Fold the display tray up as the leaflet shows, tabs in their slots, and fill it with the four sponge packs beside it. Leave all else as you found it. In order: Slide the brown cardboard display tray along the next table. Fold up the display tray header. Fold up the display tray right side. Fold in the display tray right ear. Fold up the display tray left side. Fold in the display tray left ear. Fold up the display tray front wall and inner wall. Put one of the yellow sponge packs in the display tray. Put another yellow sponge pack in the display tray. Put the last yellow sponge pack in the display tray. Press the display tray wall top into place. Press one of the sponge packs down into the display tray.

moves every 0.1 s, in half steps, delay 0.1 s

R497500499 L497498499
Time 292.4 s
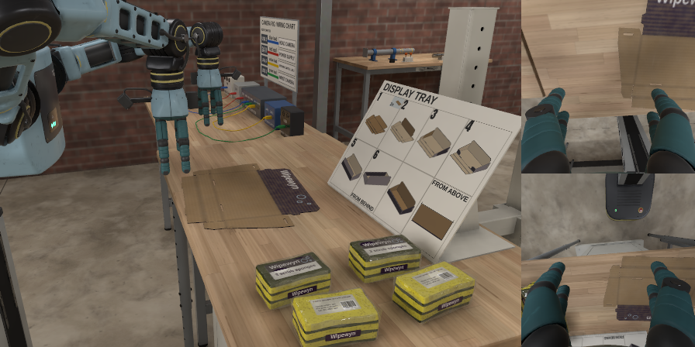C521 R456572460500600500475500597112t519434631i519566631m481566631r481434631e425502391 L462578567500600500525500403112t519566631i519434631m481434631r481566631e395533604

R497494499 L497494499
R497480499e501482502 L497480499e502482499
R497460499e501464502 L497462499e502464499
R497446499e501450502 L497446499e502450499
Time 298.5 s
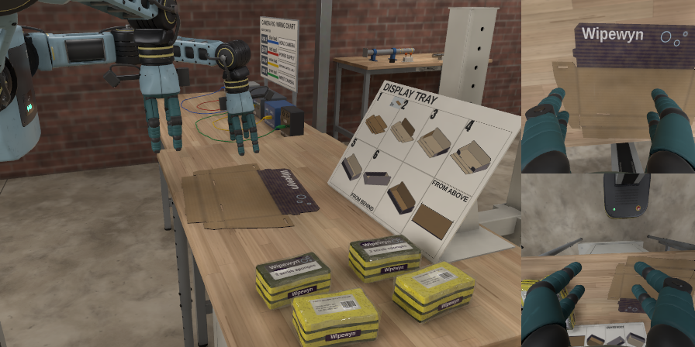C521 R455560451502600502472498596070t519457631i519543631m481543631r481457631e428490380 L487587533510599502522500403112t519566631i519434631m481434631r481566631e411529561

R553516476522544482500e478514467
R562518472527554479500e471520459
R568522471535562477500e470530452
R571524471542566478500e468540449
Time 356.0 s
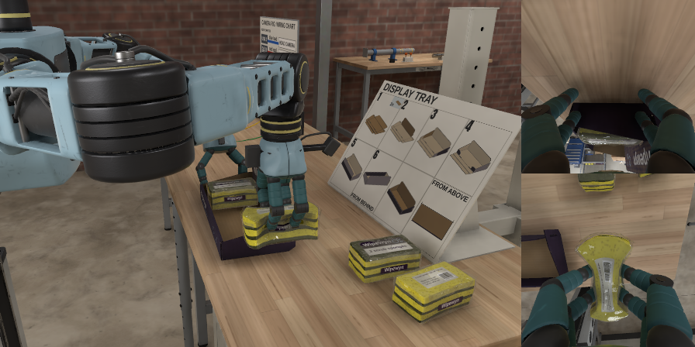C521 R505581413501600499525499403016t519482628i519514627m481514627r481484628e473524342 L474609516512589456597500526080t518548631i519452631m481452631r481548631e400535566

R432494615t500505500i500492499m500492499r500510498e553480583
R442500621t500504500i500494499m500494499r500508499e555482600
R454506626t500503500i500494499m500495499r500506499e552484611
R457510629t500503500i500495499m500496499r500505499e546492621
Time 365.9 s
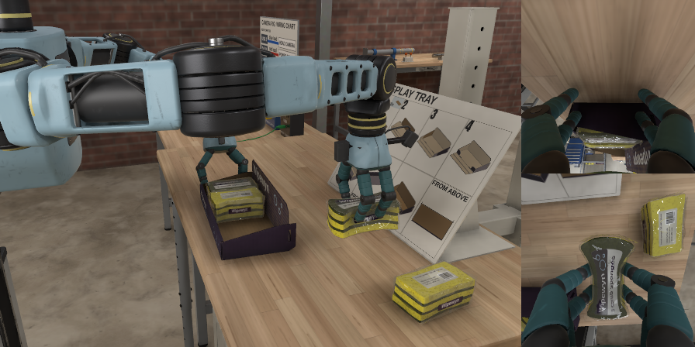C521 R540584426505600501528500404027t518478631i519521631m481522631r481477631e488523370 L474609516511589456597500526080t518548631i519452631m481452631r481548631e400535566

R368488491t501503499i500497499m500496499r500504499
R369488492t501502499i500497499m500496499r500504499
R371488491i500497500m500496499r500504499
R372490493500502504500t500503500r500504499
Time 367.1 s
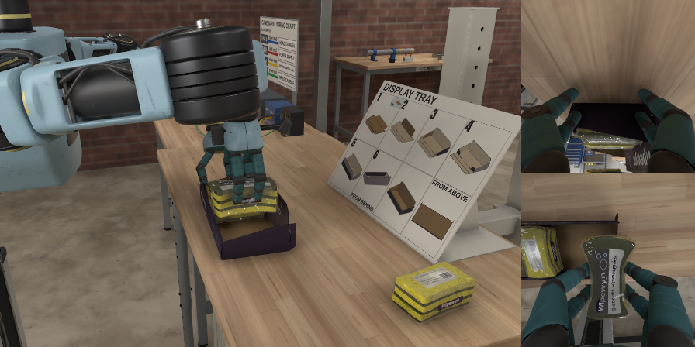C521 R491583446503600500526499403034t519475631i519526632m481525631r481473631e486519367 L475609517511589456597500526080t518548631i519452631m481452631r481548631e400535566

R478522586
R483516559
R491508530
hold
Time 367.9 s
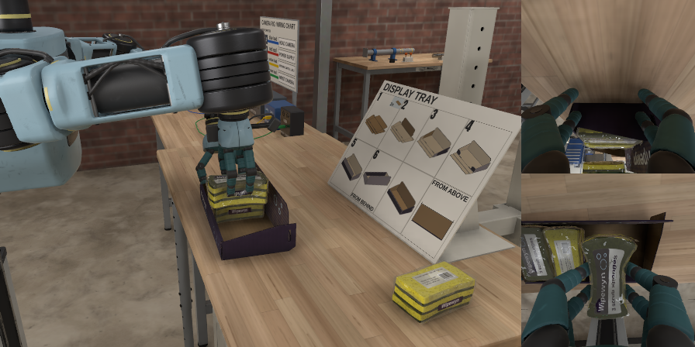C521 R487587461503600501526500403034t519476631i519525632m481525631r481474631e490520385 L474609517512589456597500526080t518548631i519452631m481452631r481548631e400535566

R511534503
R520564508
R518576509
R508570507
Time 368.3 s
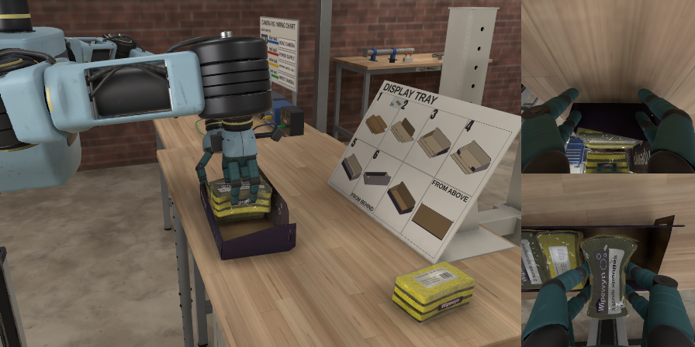C521 R489594462503600501526500403034t519476631i519525632m481525631r481474631e490523386 L474609517512589456597500526080t518548631i519452631m481452631r481548631e400535566

R500554509
R495538512
R491524518
R490514524
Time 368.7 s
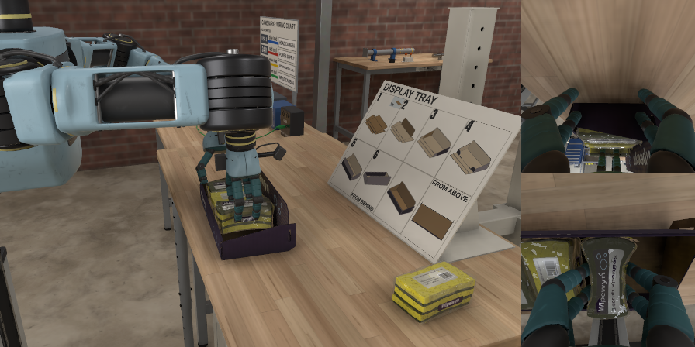C521 R490602464503600500526500403034t519476631i519525632m481525631r481474631e491528390 L474609517512589456597500526080t518548631i519452631m481452631r481548631e400535566

R492510520
R495510512
R497508504
hold
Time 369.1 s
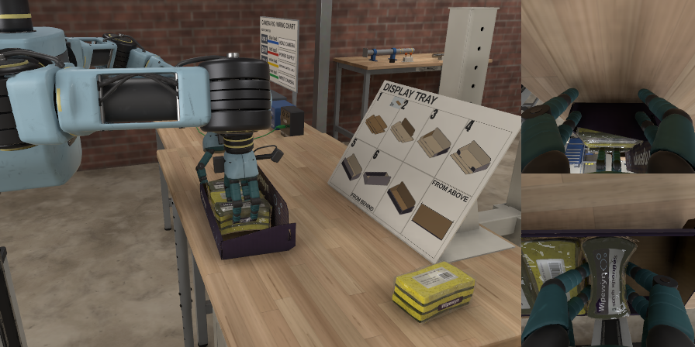C521 R489605468503600501526500403033t519476631i519525632m481525631r481474631e490530393 L474609517512589456597500526080t518548631i519452631m481452631r481548631e400535566

Rr500503500
Lm500499500
hold
Rt500502499m500496499
R501496493t500497500i500501500m500501500r500499500
R501488488t500489500i500509500m500509500r500491500
R501472488t500485500i500515500m500514500r500486500
R500456491t500486499i500514499m500514499r500487499
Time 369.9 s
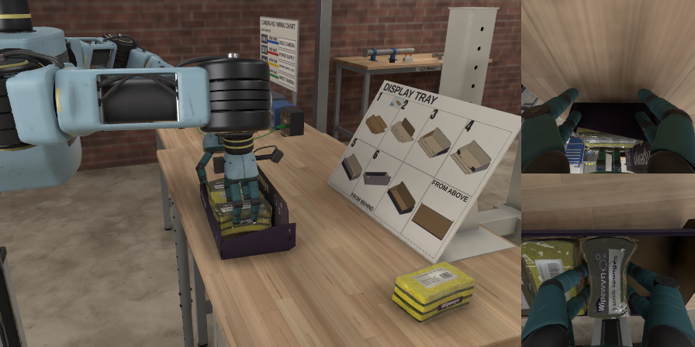C521 R489605467503600501526500403040t519472631i519528632m481529632r481471632e490530393 L474609517512589456597500526080t518548631i519452631m481452631r481549631e400535566

R501432488t500492499i500509499m500509499e499462485
R502418478499498498500t500497500r500496500
R512426451502496495500i500501500m500501500r500499500
R520446419502494492500
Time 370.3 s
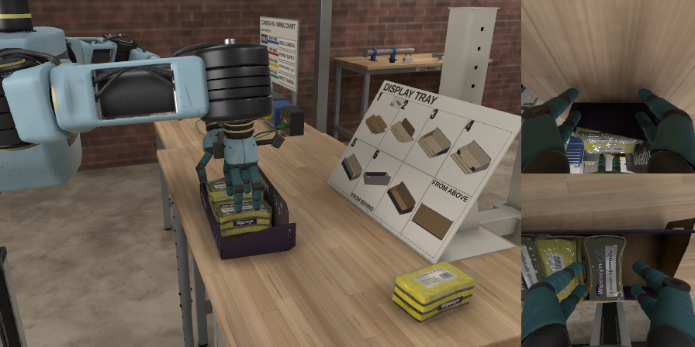C521 R489595466504600501526500404066t519459631i519541631m481541631r481459631e490524390 L474609517512589456597500526080t518548631i519452631m481452631r481549631e400535566

R530466394502492492500
R534478380502490492500
R535484378502490490500
R538486380502492490500
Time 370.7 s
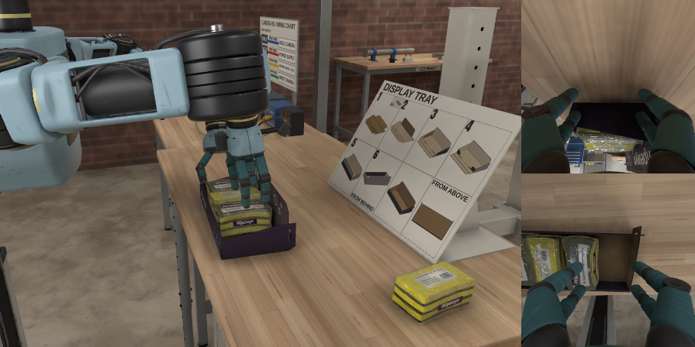C521 R494587450509600504531501405066t519459631i519541631m481541631r481459631e488520372 L474609517512589456597500526080t518548631i519452631m481452631r481549631e400535566

R548488391502492490500
R565494405501494493500e459506418
R586500423501494493500
R601504438
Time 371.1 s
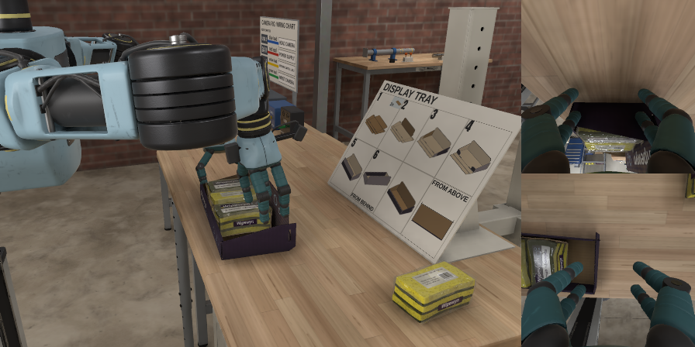C521 R501585433514599506535501406066t519459631i519541631m481541631r481459631e481522353 L474609516512589456597500526080t518548631i519452631m481452631r481549631e400535566

R609506445500496496500
R612506447500496496500
R614508446501496493500
R613508449
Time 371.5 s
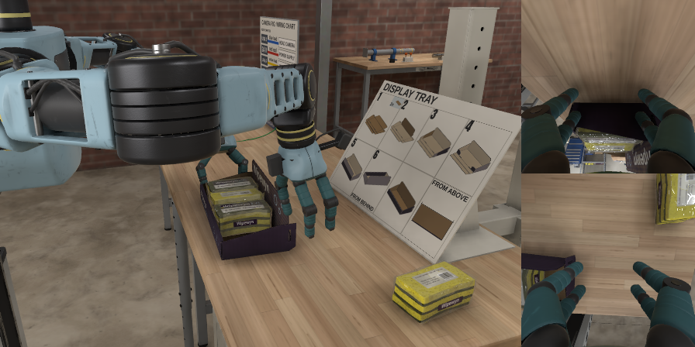C521 R521586421516598508538501407066t519459631i519541631m481541631r481459631e478523349 L475609516512589456597500526080t518548631i519452631m481452631r481549631e400535566

R613506449501498493500
R613506449501498493500
R613506449501496493500
R612508447
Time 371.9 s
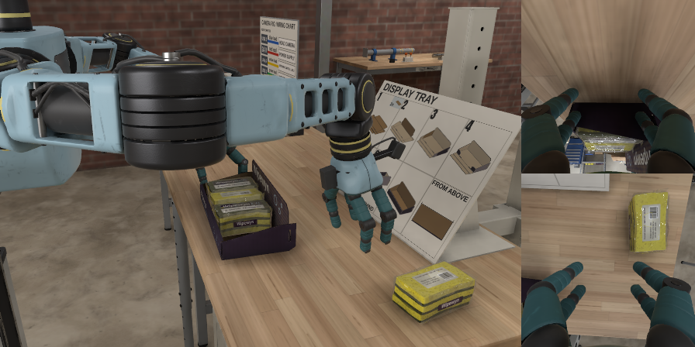C521 R541587412518598509540501408066t519459631i519541631m481541631r481459631e480525351 L474609516512589456597500526080t518548631i519452631m481452631r481549631e400535566

R613508449501498493500
R606508453501498493500
R573504468
R536502483
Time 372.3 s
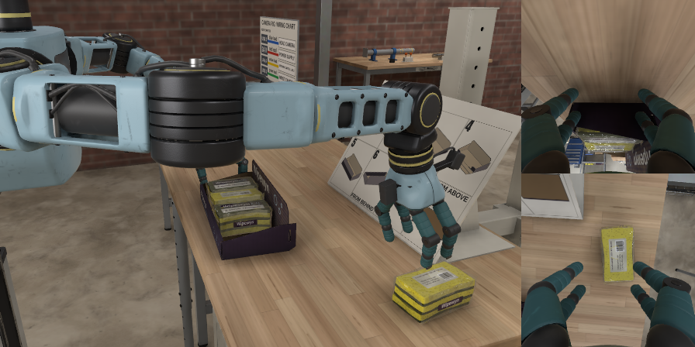C521 R561588404520597510541501409066t519459631i519541631m481541631r481459631e484527359 L475609516512589456597500526080t518548631i519452631m481452631r481549631e400535566

R510498493500500496500
R499498498
hold
hold
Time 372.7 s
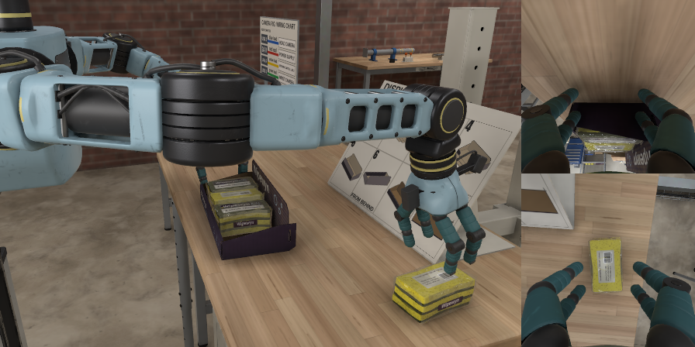C521 R566589401522597510542500409066t519459631i519541631m481541631r481459631e485528361 L474609516512589456597500526080t518548631i519452631m481452631r481549631e400535566

hold
R498500501
R498500501
R496500502
hold
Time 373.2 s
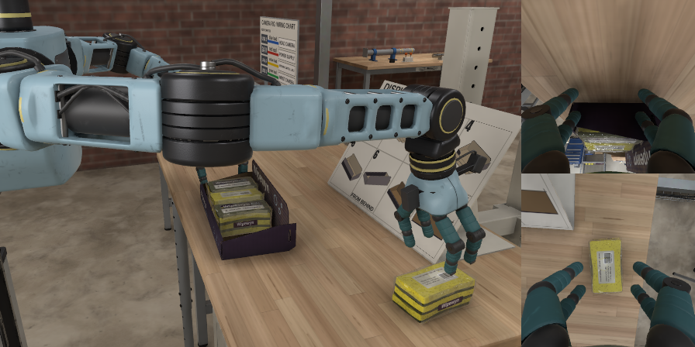C521 R566589402522597510542500409066t519459631i519541631m481541631r481459631e485528361 L475609516512589456597500526080t518548631i519452631m481452631r481549631e400535566

hold
hold
R499528503499496503500t500494500i500506500m500506500r500494500
R501554506498494505500t500491500i500509500m500509500r500491500
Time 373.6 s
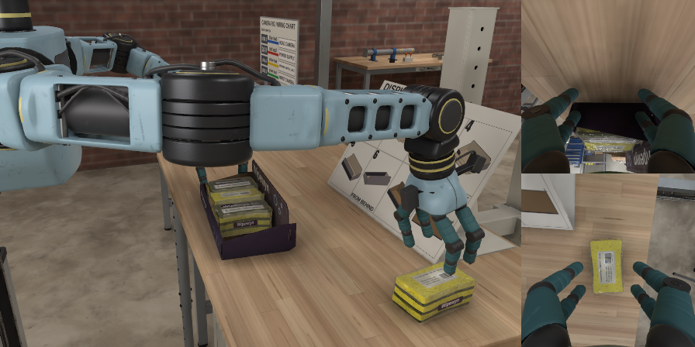C521 R566589402522597510542500409066t519459631i519541631m481541631r481459631e485528361 L474609516512589456597500526080t518548631i519452631m481452631r481549631e400535566

R503570505497494506500
R502568504497496504500
R501558502
R498548501
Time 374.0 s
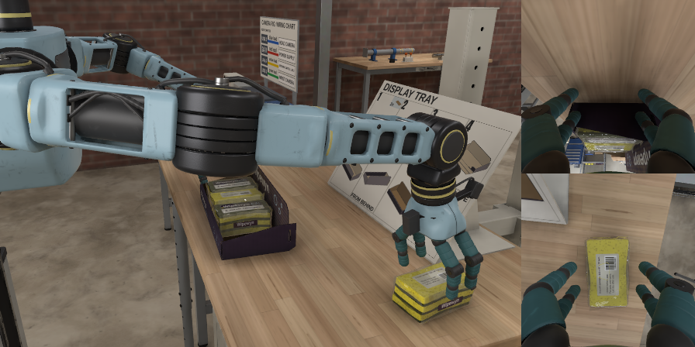C521 R567601403518598509545500411083t519450631i519549631m481549631r481450631e487533366 L475609516512589456597500526080t518548631i519452631m481452631r481549631e400535566

R497530499
hold
hold
R498500501
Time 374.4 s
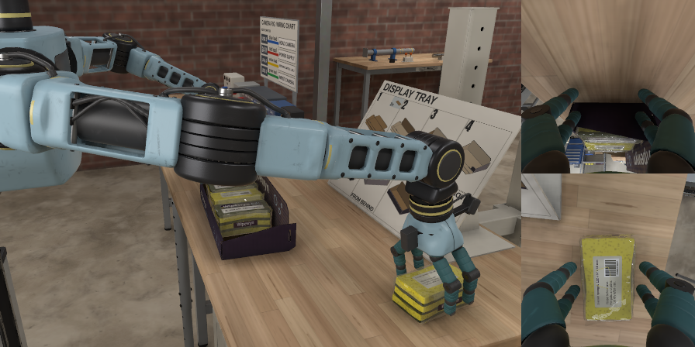C521 R567606403518598509545500411083t519450631i519550631m481550631r481450631e488536368 L474609516512589456597500526080t518548631i519452631m481452631r481549631e400535566

hold
hold
R498500501t500506500i500494500m500494500r500506500
R500502500t500512500i500488500m500488500r500512500
Rt500512500i500488500m500488500r500512500
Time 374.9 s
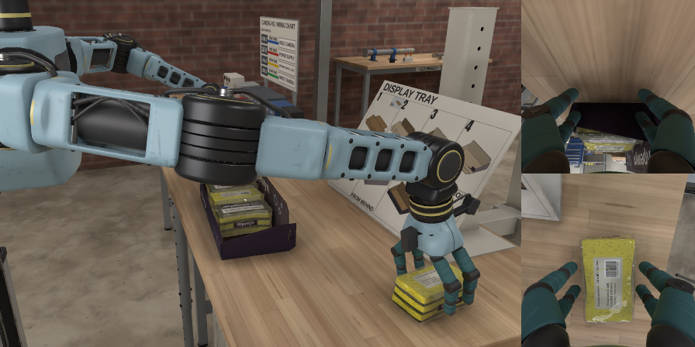C521 R567606403519598509545500411078t519453631i519547631m481547631r481452631e488536368 L474609516512589456597500526080t518548631i519452631m481452631r481549631e400535566

Rt500512500i500488500m500488500r500512500
Rt500512500i500488500m500488500r500512500
R497498499t500511500i500488500m500488500r500512500
Rt500506499i500490499m500490499r500510499
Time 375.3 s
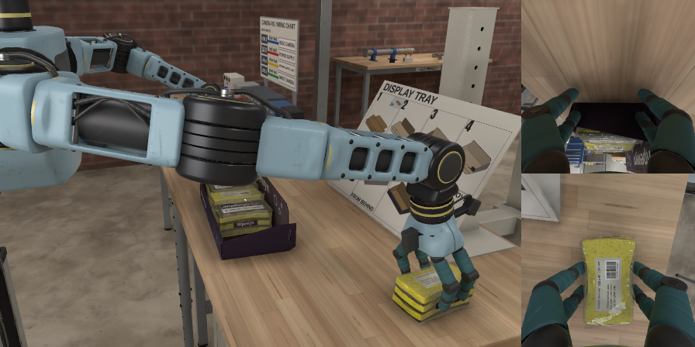C521 R568607403519598509545500411053t519467632i519536631m481536631r481464631e488536369 L474609516512589456597500526080t518548631i519452631m481452631r481549631e400535566

R497496499t500517495i500473493m500473493r500527493
R497478499t500527490i500459483m500459483r500541483
R497456499t500529490i500459481m500457481r500542481e501478497
R496426500t500521493i500471487m500469486r500531486e501462493
